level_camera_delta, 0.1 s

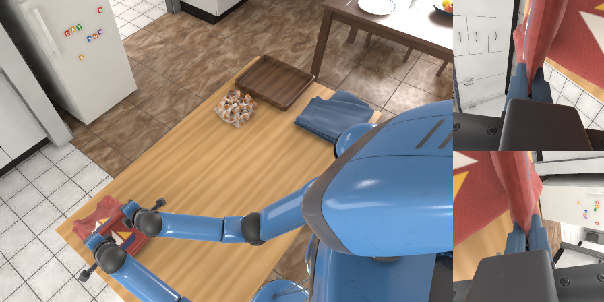R -390 1061 536, -63 59 51, -46 -81 37, 8. L -483 1061 423, -63 59 51, 46 81 -38, 8. Base. Camera 1213, -2 80 60, 100 2 0

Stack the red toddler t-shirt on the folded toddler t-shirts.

R508511494501500501496 L508512494502500501497 B500500500
